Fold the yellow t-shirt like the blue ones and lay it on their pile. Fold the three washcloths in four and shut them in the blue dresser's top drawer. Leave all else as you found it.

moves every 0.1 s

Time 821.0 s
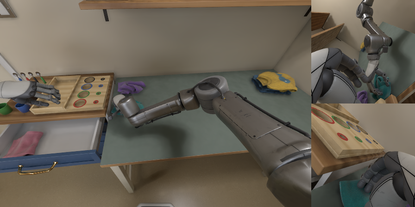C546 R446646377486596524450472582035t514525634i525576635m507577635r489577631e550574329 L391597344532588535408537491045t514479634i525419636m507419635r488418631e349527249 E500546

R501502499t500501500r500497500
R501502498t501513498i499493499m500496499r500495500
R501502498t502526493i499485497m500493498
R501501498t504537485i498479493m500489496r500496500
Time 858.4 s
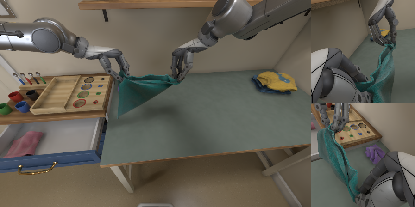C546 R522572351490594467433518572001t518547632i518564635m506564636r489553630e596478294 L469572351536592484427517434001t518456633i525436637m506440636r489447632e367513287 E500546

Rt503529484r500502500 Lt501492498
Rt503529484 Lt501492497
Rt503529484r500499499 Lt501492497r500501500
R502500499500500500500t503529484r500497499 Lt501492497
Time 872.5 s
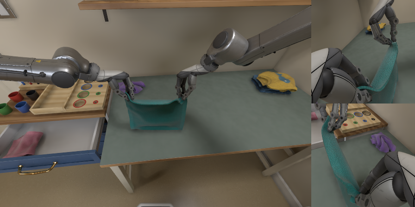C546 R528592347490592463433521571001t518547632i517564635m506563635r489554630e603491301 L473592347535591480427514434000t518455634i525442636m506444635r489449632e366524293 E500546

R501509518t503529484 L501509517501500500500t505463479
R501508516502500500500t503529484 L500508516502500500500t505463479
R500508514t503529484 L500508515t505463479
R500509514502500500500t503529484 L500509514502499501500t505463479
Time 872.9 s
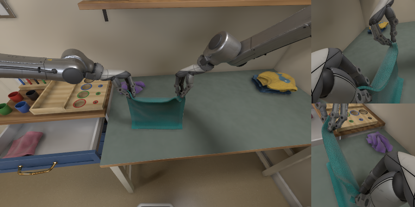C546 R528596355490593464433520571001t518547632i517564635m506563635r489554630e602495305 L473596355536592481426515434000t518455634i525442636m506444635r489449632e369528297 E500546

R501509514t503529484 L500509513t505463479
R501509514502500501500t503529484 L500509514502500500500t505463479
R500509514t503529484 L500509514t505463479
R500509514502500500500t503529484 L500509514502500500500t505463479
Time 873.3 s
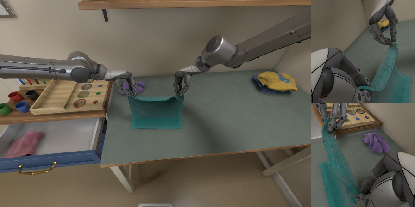C546 R528601361489593466432518571001t518547632i517564635m506563635r489554630e601500309 L473601361535592483426516434000t518455634i525442636m506444635r489449632e371531301 E500546

R501509514t503529484 L500508514t505463479
R501509513502500500500t503529484 L500509513502500500500t505463479
R501510513502501500500t503529484 L500509513t505463479e508508510
R500509514502501500500t503529484 L501509514502499500500t505463479
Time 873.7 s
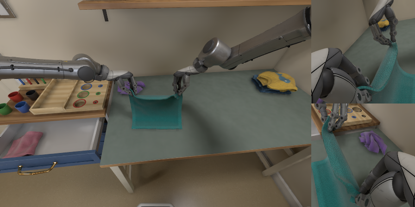C546 R529605368490594468433517572001t518547632i517564635m506563635r489554630e600505313 L473605368536592485426518435000t518455634i525442636m506444635r489449632e373535304 E500546

R500509514502500500500t503529484 L501509514t505463479
R500509513502500500500t503529484 L500510513502500501500t505463479
R501510513502500500500t503529484 L500510513t505463479
R501510513502500500500t503529484 L500509513502500500500t505463479
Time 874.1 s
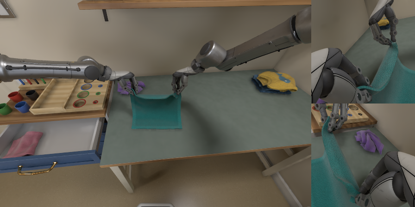C546 R528610374490595470433515572001t518547632i517564635m506563635r489554630e598510316 L473610374535593487426519435000t518455634i525442636m506444635r489449632e376539307 E500546

R501510513502500500500t503529484 L500510513t505463479
R500510513502500500500t503529484 L500510513502500500500t505463479
R500510513502500500500t503529484 L500510513t505463479
R500510513t503529484 L500510513502499500500t505463479
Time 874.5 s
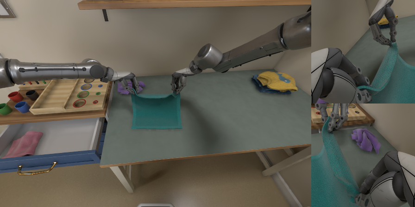C546 R528614380490596472432514572000t518547632i517564635m506563635r489554630e596516319 L473614381535593489426520436000t518455634i525442636m506444635r489449632e379545310 E500546

R501510513502500500500t503529484 L500510513t505463479
R500510513502500500500t503529484 L501510513502500501500t505463479
R501510513502500500500t503529484 L500510513502500501500t505463479
R501511513t503529484 L500510513502500500500t505463479
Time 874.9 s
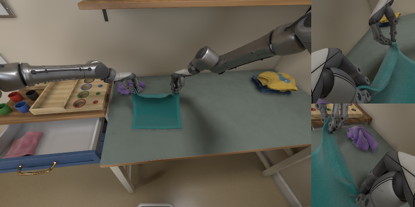C546 R529619387490596474432512573000t518547632i517564635m506563635r489554630e594522322 L473619387535593491426521436000t518455634i525442636m506444635r489449632e382550312 E500546

R500511512502500500500t503529484 L500510513t505463479
R500510513t503529484 L500511512502500500500t505463479e511513507
R500508510502501500500t503529484 L500508509t505463479
Rt503529484 L501503504t505463479
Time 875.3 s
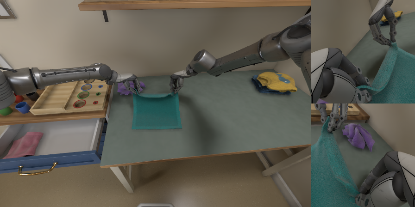C546 R528625392490596476433511573000t518547632i517564635m506563635r489554630e592528324 L473625392536593492426523436000t518455634i525442636m506444635r489449632e385556314 E500546

Rt503529484 Lt505463479
Rt503529484 Lt505463479
Rt503529484 Lt505463479
Rt503529484 Lt505463479
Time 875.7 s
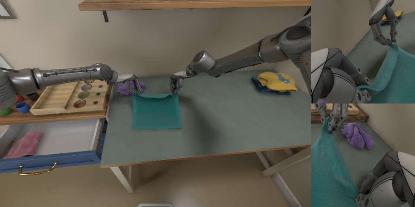C546 R528625392489597477433511573000t518547632i517564635m506563635r489554630e592529325 L473625393536593493426523436000t518455634i525442636m506444635r489449632e385556315 E500546

Rt503529484 L500499499t505463479
R501499500t503529484 Lt505463479
Rt503529484 Lt505463479
Rt503529484 Lt505463479
Rt503529484 Lt505463479
Rt503529484 Lt505463479
R500499498t503529484 L500499497t505463479
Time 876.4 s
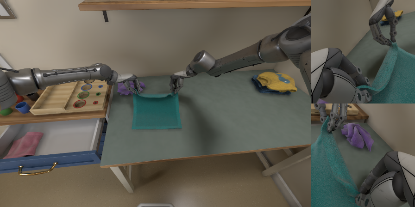C546 R528625393489597477433511573000t518547632i517564635m506563635r489554630e592529325 L473625393536593493426523436000t518455634i525442636m506444635r489449632e385556315 E500546

R500499492502500500500t503529484 L500499491502499501500t505463479
R501499484503500500500t503529484 L501499484504499501500t505463479
R501499480504499500500t503529484 L501499480504500500500t505463479
R501500480504499500500t503529484 L501500480504500500500t505463479
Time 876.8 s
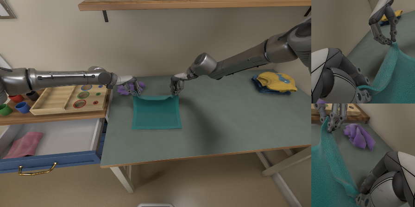C546 R529625388490597480433508573000t518547632i517564635m506563636r489554630e596526323 L473625388535594497427525437000t518455634i525442636m506444635r489449632e382552313 E500546

R501501481504500500500t503529484 L500502481504500500500t505463479
R501502482504500500500t503529484 L501502481504500500500t505463479e494493496
R500502482504500500500t503529484e505501498 L502502479503500500500t505463479e488512490
R501502481504500500500t503529484e508500496 L502503478503500500500t505463479e484529484
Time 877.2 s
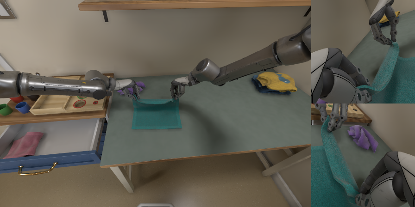C546 R528626381490599486433503574000t518547632i518564635m506563636r489554630e601524320 L473626380535594502427528438000t518455634i525442636m506444635r489449632e377551309 E500546

R500503480503500500500t503529484e508501496 L501504479504500500500t505463479e485534483
R500504481503500500500t503529484 L501505480505500500500t505463479e488532484
R501506482504500500500t503529484 L501506481504500499500t505463479e490530484
R501507482504500500500t503529484 L501507482504500499500t505463479e492527485
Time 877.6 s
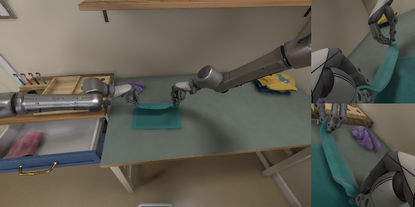C546 R529628373490599492433499574000t518547632i518564635m506563636r489554630e605524318 L473628373535593507427532440000t518455634i525442636m506444635r489449632e371565301 E500546

R501508482504500500500t503529484 L501508483504500500500t505463479e494525486
R501508483503500500500t503528484 L500508483504500500500t505463479e495526485
R500508484504499500500t503528484 L500508484504500500500t505463479e496525485
R500509484504499500500t503528484 L500510484504500500500t505463479e497525485
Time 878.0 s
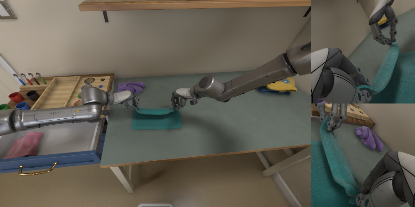C546 R529632367490599497432495573000t518547631i518564635m506564636r489554630e608526317 L473632366535593513427535442000t518455634i525442636m506444635r489449632e368576294 E500546

R501511484504500500500t503528484 L500512485505500500500t505463479e498524485
R501512486504500500500t503528484 L501513485505500500500t505463479e499524485
R501512487504500500500t503528484 L501513486504500500500t505463479e500524485
R500513487504500500500t503528484 L500513487504500500500t505463479
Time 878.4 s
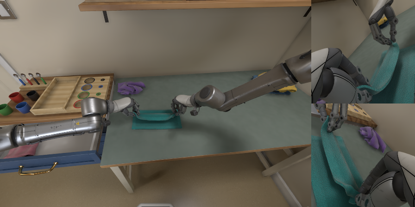C546 R529637361490599503432491573000t518547631i518564635m506564636r489554630e610531316 L473638361535592519427539444000t518455634i525442636m506444635r489449632e367587287 E500546

R500514488504500500500t503528484 L500514488504500500500t505463479
R500515489504500500500t503528484 L500515489504500500500t505463479
R501515491504500500500t503528484e501515502 L500515491503500500500t505463479
R501514492503500500500t503528484 L500515492503500500500t505463479
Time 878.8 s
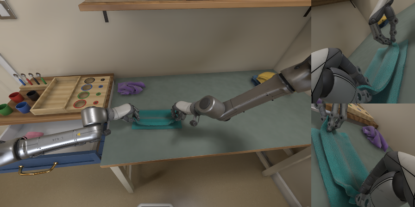C546 R529643358490599509432487572000t518547631i518564635m506564636r489554630e611537317 L473643357535591524427542446000t518455634i525442636m506444635r489449632e367596280 E500546

R500509495502500500500t503528485 L500509495t505463479
Rt503528485 Lt505463479
Rt503528485 L500499499t505463479
Rt503528484 Lt505463479
Rt503526487i504478492m500488495 Lt505463479
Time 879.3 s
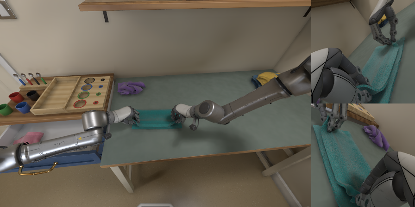C546 R529646356490599511432485572000t518547631i518564635m506564636r489554630e611540317 L473646356535590525427543447000t518455634i525442636m506444635r489449632e368599278 E500546

R501499499499500499500t502520491i505482494m500490496 Lt505463479
R502499500498501498500t501518492i503482494m500491496 Lt505463479
R501499500497500497500t500512495i501486495m501492496r500503500 Lt505463479
R501499500497500497500t499501500i500493498m501496498r500507501 Lt505463479
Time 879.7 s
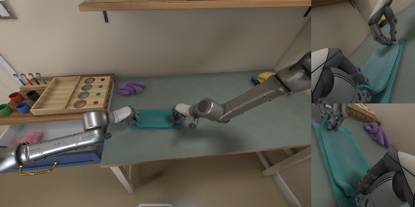C546 R529646356493599508432490573002t518546632i524564636m507565636r489556630e609537318 L473646356535590525427543447000t518455634i525442636m506444635r489449632e368599278 E500546

R501499500497500497500t498489502i501502499m500502499r500512501 Lt505463479
R502499500497500497500t498491502i501499499m500499499r500507501 Lt505463479
R502499500497500497500t498489502i501503500m500502499r500506500 Lt505463479
R501499500497500497500t499495501r500502500 Lt505463479
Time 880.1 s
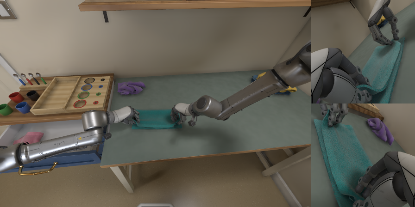C546 R530647357497600503432496573015t516535634i525566635m507566635r489566631e606533320 L473646356535590525427543447000t518455634i525442636m506444635r489449632e368599278 E500546

R500499499497500497500t499495500i500505500m500505500r500505500 Lt505463479
R501499498496500496500t500500499i499501500m500501500r500501500 Lt505463479
R501499498495500495500t500498500i499503500m500503500r500504500 Lt505463479
R501498499495500495500t500499500i500501500m500501500r500502500 Lt505463479
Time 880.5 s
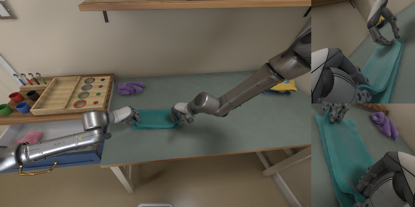C546 R530647356503600496432505573021t516532634i525569636m507569635r489570631e600528322 L473646356535590525427543447000t518455634i525442636m506444635r489449632e368599278 E500546

R500498498495500495500t499495500i500505500m500505500r500505500 Lt505463479
R501498497496500496500t499493500i500507500m500507500r500507500 Lt505463479
R504499494497500497500t499493500i500507500m500507500r500507500 Lt505463479
R507499491t500499500i501500500m500501500r500500499 Lt505463479
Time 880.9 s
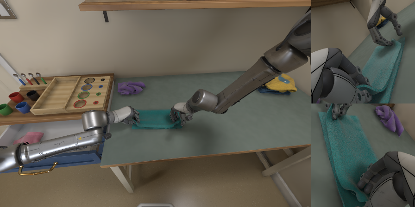C546 R532646354508599491432512573035t514525634i525577636m507576635r489577631e594523323 L473646356535590525427543447000t518455634i525442636m506444635r489449632e368599278 E500546

R509499490t500499500i500501500m500501500r500501500 Lt505463479
R509499490t500498500i500501500m500502500r500502500 Lt505463479
R509500489i499503500 Lt505463479
R508500489t500499500i500501500m500501500r500501500 Lt505463479
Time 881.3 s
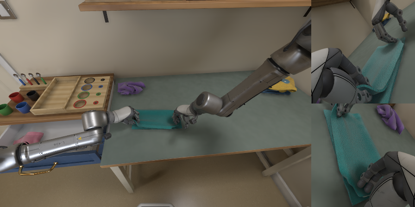C546 R535646350508599491432512573038t514524634i525579636m507578635r489578631e597523322 L473646356535590525427543447000t518455634i525442636m506444635r489449632e368599278 E500546

R508499489t500499500i500501499m500501500r500501500 Lt505463479
R509499489i500500499 Lt505463479
R509500489 Lt505463479
R509500489 Lt505463479
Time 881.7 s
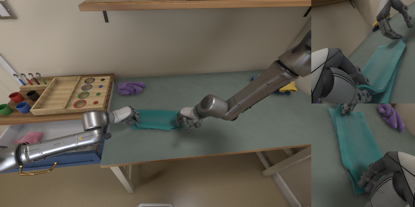C546 R539646346508599491432512573039t514524634i525579635m507579635r489579631e601522320 L473646356535590525427543447000t518455634i525442636m506444635r489449632e368599278 E500546

R509500490 Lt505463479
R508499490i500499501 Lt505463479
R508499489 Lt505463479
R508497489e513503493 Lt505463479
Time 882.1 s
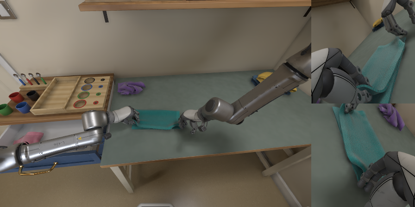C546 R542646342508599491432512573039t514523634i525578636m507579635r489579631e605522317 L473646356535590525427543447000t518455634i525442636m506444635r489449632e368599278 E500546

R509488491e517497488 Lt505463479
R511478494e518488484 Lt505463479
R511472494e518483481 Lt505463479
R510473495e517484481 Lt505463479
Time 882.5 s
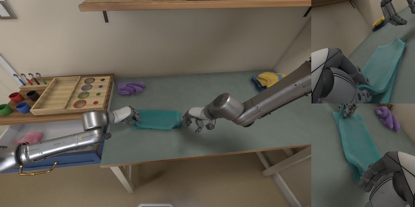C546 R546637339508599491432512573039t514523634i525578636m507579635r489579631e613518311 L473646356535590525427543447000t518455634i525442636m506444635r489449632e368598278 E500546

R506483496 Lt505463479
Lt505463479
Lt505463479
Lt505463479
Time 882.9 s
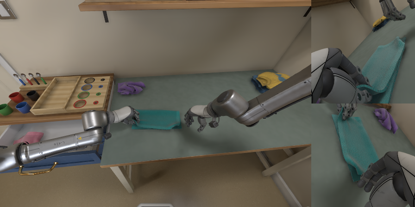C546 R547635339508599491432512573039t514523634i525578636m507579635r489579631e616515307 L473646356535590525427543447000t518455634i525442636m506444635r489449632e368598278 E500546

Lt505463479
Lt505463479
L500499498500500501500t504467483i495521490m500509495r500499500
L500499499499501502500t502481492i497512495m500503498r500495500
L499499499497501503500t500498499i498502498m501498500r500492500
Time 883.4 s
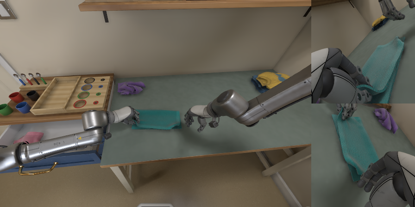C546 R547634339508599491432512573039t514523634i525578636m507579635r489579631e616515307 L473646356534591525426542447000t518455634i526442636m506444635r489447631e368597279 E500546

L498499498497500504500t499508500i499495499m501493500r500489500
L499499498497500504500t499505501i499499499m501497501r500495500
L499499498497500504500t499508501i500497500m500494501r500495500
L499499498497500504500t499504501i500497500m500497501
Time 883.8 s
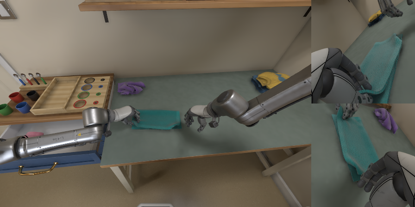C546 R547635339508599491432512573039t514523634i525578636m507579635r489579631e616515307 L472647355529594520424535446006t517461634i525438635m507438636r489438631e367593283 E500546

L499499498497500504500t499505500i499493500m500493500r500494500
L499498498497501505500t500501500i500498500m500499500r500498500
L497499497496501507500t500503499i500497500m500497499r500496500
L496500496494500508500i500499500r500498500
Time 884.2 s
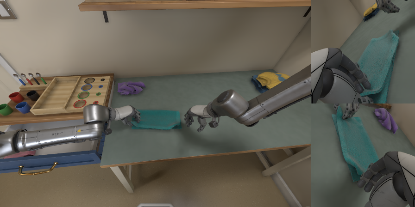C546 R547635339508599491432512573039t514523634i525578636m507579635r489579631e616515307 L471647354521596515421526445015t516465634i525434635m507434636r489434631e367587287 E500546

L496500495494500508500t499505500i500496500m500495500r500495500
L496500495494500508500t500502500i500498500m500498500r500498500
L496500496494500508500t499504500i500496500m500496500r500496500
L495499495495500507500
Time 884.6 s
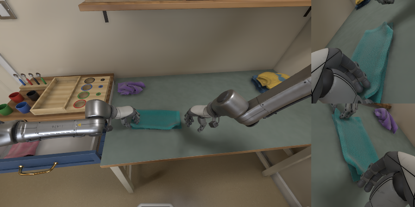C546 R547635339508599491432512573039t514523634i525578636m507579635r489579631e616515307 L469647352510599507419512443022t515469634i525430635m507430635r488429631e368580293 E500546

L494499493497500504500t499506500i500494500m500494500r500494500
L494499491499500502500t500502500i500498500m500498500r500498500
L493499490499500502500t499504500i500496500m500496500r500496500
L492499491i500498500m500498500r500498500
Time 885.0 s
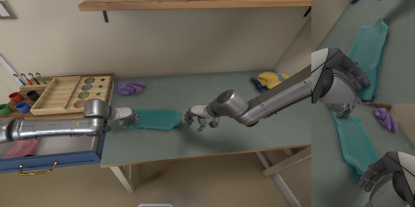C546 R547634339508599491432512573039t514523634i525578636m507579635r489579631e616515307 L466647349505600504419506442032t515473634i525425635m507425635r488425631e367577292 E500546

L493499492499500501500t499505500i500495500m500495500r500495500
L493499491499500501500t500502500i500498500m500498500r500498500
L493499491499500502500t499504500i500496500m500496500r500496500
R500499499 L493499491499500502500i500498500m500498500r500498500
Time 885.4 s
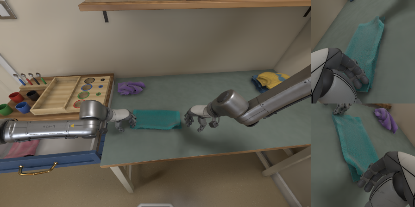C546 R547635339508599491432512573039t514523634i525578636m507579635r489579631e616515307 L462647346503600502419504442040t514477634i525421635m507421635r488421632e365576290 E500546

L493499491499500502500t499503500i500497500m500497500r500497500
L493499491t500502500
L493499491499500501500t500502500i500498500m500498500r500498500
L493494493498502501500t500503500i500498500m500498500r500497500
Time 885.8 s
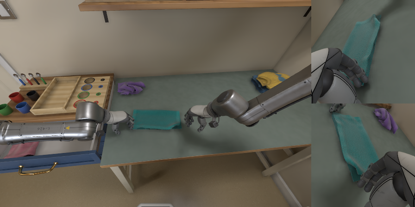C546 R547634339508599491432512573039t514523634i525578636m507579635r489579631e616515307 L459647342501600501418501442046t514480634i525418636m507418635r488418632e363574288 E500546

L495486497499504501500i500498500
L496479500500506501500t500503500i500498500m500498500r500497500
L496477499500507500500i500498500m500498500
L497482499500505500500
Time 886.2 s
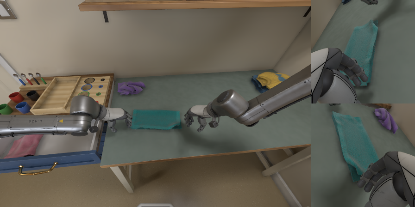C546 R547635339508599491432512573039t514523634i525578636m507579635r489579631e615515307 L457640342500600501414500449052t513483634i525416635m507415635r488414632e361564288 E500546

L499491499e500486504
Le501492504
L500499500
hold
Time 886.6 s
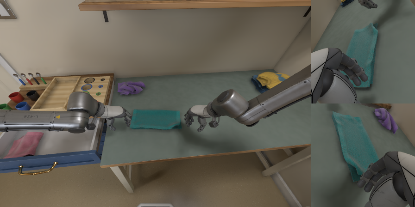C546 R547634339508599491432512573039t514523634i525578636m507579635r489579631e616515307 L456638342500600500413500450053t513484634i525415635m507415635r488414632e361560289 E500546

L506497503500503500500t500503500i500497500m500497500r500497500
L516492509501507500500
L523489514501510500500i500497500
L526489515501511500500
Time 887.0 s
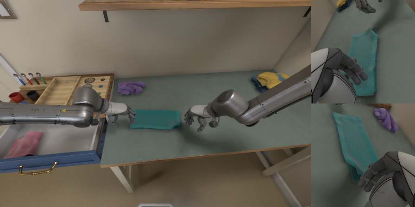C546 R547634339508599491432512573039t514523634i525578636m507579635r489579631e616515307 L462635346500600501409501458058t513486634i525412635m507412635r488411631e365558295 E500546

L526490515502511500500
L525493513502511500500
L525494512502510500500
L526496511502510500500
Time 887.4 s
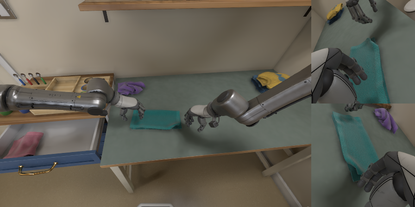C546 R547634339508599491432512573039t514523634i525578636m507579635r489579631e615515307 L473632352500600503404501473058t513486634i525411635m507412635r488411631e374555306 E500546

L527498510501510500500
L528499510501510499500
L529501510501509499500
L531504510501508500500
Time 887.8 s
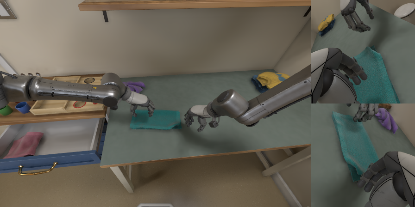C546 R547634339508599491432512573039t514523634i525578636m507579635r489579631e615515307 L485633357502600504401502488058t513486634i525411635m507412635r488411631e385555315 E500546

L531506509500508500500
L530508508500507500500
L525511506501507500500
L518513504501506500500
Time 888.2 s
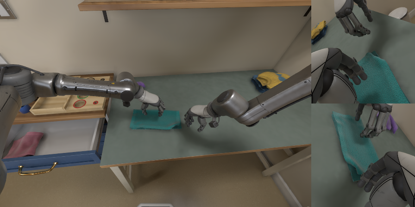C546 R547634339508599491432512573039t514523634i525578636m507579635r489579631e615515307 L497636361502600504400502499059t513486634i525411635m507412635r488411631e397558322 E500546

L511518502500504500500
L507524501
L503523500
L501512499501500499500e505507501
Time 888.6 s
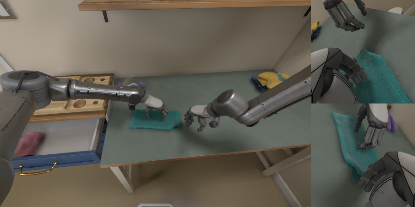C546 R547634339508599491432512573039t514523634i525578636m507579635r489579631e615515307 L501646362502600504400501503059t513486634i525411635m507412635r488411631e402565324 E500546

hold
hold
hold
L499499499
hold
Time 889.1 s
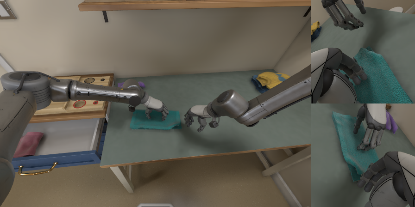C546 R547634339508599491432512573039t514523634i525578636m507579635r489579631e615515307 L501647362502600504400502503059t513486634i525411635m507412635r488411631e403565324 E500546

L498499499
L498499499
hold
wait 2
L500501499
